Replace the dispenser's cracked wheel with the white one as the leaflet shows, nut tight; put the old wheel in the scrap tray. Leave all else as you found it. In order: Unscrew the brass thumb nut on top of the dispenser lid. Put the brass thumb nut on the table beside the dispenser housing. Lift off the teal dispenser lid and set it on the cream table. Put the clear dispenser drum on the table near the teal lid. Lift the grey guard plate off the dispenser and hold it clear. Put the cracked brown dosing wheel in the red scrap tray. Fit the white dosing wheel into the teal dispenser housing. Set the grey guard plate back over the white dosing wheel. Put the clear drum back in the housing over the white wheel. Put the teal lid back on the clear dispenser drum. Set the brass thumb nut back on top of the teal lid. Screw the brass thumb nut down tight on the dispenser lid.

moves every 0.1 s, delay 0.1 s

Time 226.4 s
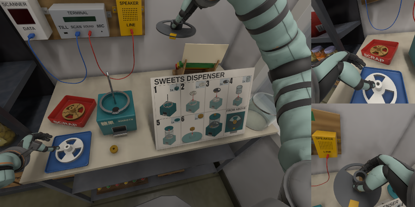C549 R518537364452584524545500589029t512516605i517558605m504559605e586547320 L414620305534584541576500435046t513490605i517431605m503431605e382595207 E481542

L506508498
hold
hold
hold
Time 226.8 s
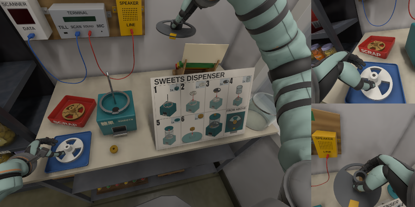C549 R518537364452584524545500589029t512516605i517558605m504559605e586547320 L417625304535585540575500434046t513490605i517431605m503431605e383598205 E481542

L503505502t500493500i500505500m500505500
L506512506e506508507
L507514507500500501500i500505500m500505500e506508508
L506512506t500495500i500505500m500505500
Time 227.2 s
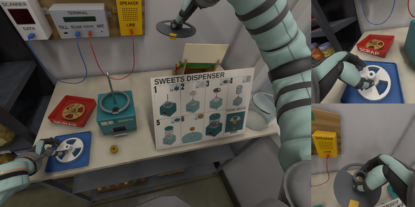C549 R518537364452584524545500589029t512516605i517558605m504559605e586547320 L418628306535585540575500434037t513485605i517435606m503435605e385599207 E481542

L505510504t500495500i500505500m500505500
L504507502i500506500m500505500
L503503501t500495500i500506500m500505500
Lt500495500i500506500m500505500
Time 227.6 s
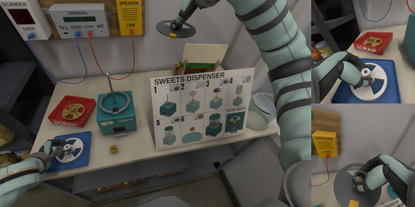C549 R518537364452584524545500589029t512516605i517558605m504559605e586547320 L420633308535585540575500434027t513480605i517441606m503441605e387603209 E481542

Lt500495500i500506500m500505500
L500498499t500495500i500506500m500505500
Lt500495500i500506500m500505500
Lt500498499i500502499m501500500
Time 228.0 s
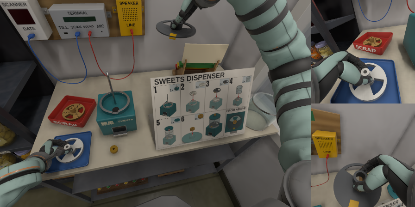C549 R518537364452584524545500589029t512516605i517558605m504559605e586547320 L420633308534585540575500434017t513476605i517447606m503446605e387603209 E481542

L499498499t500490497i500506498m500502499
Lt501482494i500510496m500504498
L499498500t502478492i499513495m500506497
Lm500507497
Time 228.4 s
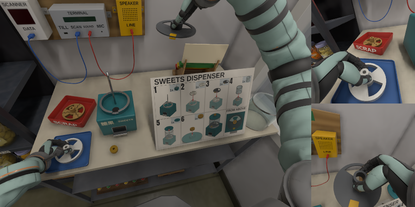C549 R518537364452584524545500589029t512516605i517558605m504559605e586547320 L420633308535585540575500434014t513474604i518449605m503446605e387603209 E481542

Rt502516497i501491498 Li499513495m501508497
Lt502487496i500509497m501506498
hold
L500495499m500506498
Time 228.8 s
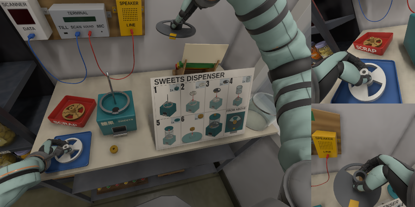C549 R518537364452584524545500589029t513516605i518558605m504559605e586547320 L420633308534585540575500434013t513473604i518449605m504446605e387603209 E481542

L500490499
L501486499
L502481500
L505468503t501486495
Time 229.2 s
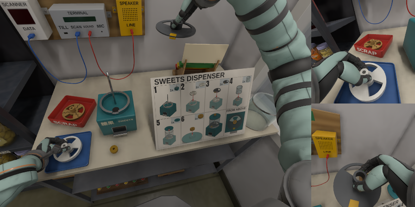C549 R518537364452584524545500589029t513516605i518558605m504559605e586547320 L420629308534585540575500434013t513473604i518449605m503446605e387602210 E481542

L509454508t502484494i499511496m500507497e494492526
L512448510t502482494i499512496m500508497e495489535
L512448511t502481493i499513495e497488540
L514448512m501508497e499486543
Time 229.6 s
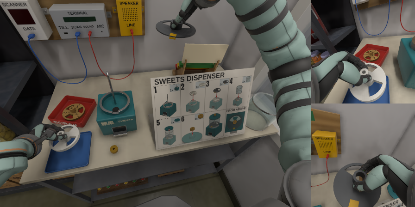C549 R518537364452584524545500589029t513516605i518558605m504559605e586547320 L424609312534585540575500434013t513473604i518449605m503447605e385599220 E481542

L515448512500499500500e501482546
L516449513e503477547
L518451514e503471547
L520452515e505466546
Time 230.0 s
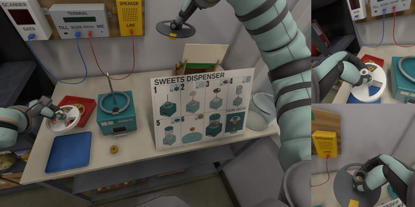C549 R518538364452584524545500589029t513516605i518558605m504559605e586547320 L430588318534585540576500435012t513473604i518450605m503447605e385590239 E481542

L521452516
L523455518
L526458521501500499500
L530463523
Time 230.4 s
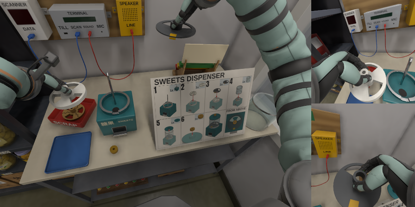C549 R518538364452584524545500589029t513516605i518558605m504559605e586547320 L440568326534585540576500435012t513473604i518450605m504447605e388573259 E481542

L532469525e524464533
L531480526
L529490526501499500500
L525498523
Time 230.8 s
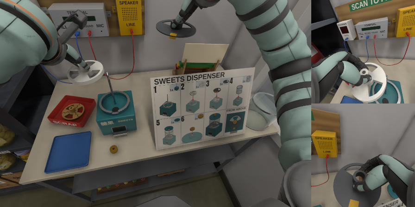C549 R518537363452584524545500589029t513516605i518558605m504559605e586547320 L453557337534585540576500435012t513473604i518450605m504447605e398558273 E481542

L521505519
L514508514
L509508509
L504504503
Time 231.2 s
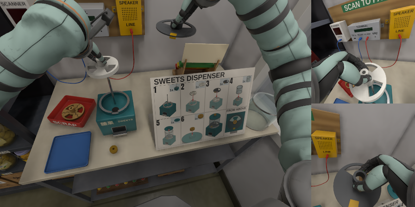C549 R518537363452584524545500589029t513516605i518558605m504559605e586546320 L462560346533585541577500436012t513473604i518450605m504447605e408557279 E481542

hold
L499499498
hold
hold
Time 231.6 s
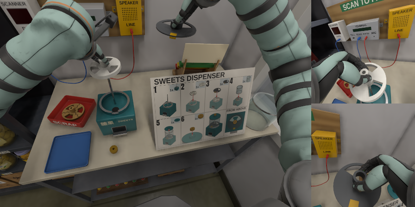C549 R518537363452584524545500589029t513516605i518558605m504559605e586546320 L463561347534585541577500436012t513473604i518450605m504447605e409559280 E481542

hold
Rt503515496m499494498 L499498498
L498498498
hold
hold
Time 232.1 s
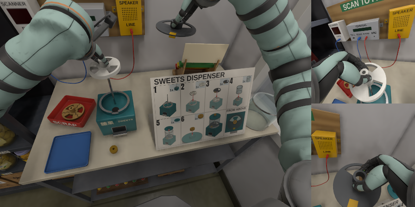C549 R518537363452584524545500589029t514516604i518558605m503558605e586547320 L462561347534585541577500436012t513473604i518450605m504447605e409559280 E481542

Rt500515497m501495498
hold
L500499498499499500500
L500499498499497501500
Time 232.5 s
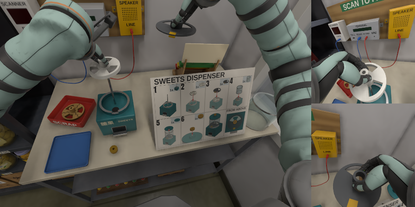C549 R518537363452584524545500589029t514516604i518558605m504558605e586546320 L462561347534585541577500436012t513473604i518450605m504447605e409559280 E481542

L501499498499495502500
L501499499498494502500
L501499499498495501500
L501499498498495501500e507497503
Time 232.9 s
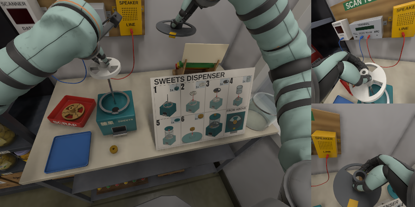C549 R518537363452584524545500589029t514516604i518558605m504558605e586546320 L462561347529587541581500442012t513473604i518450605m504447605e411556281 E481542

L501499498498495502500e505489503
L501499499498495502500e499474501
L509500497498497502500e497447498
L507500497498497502500e501414490
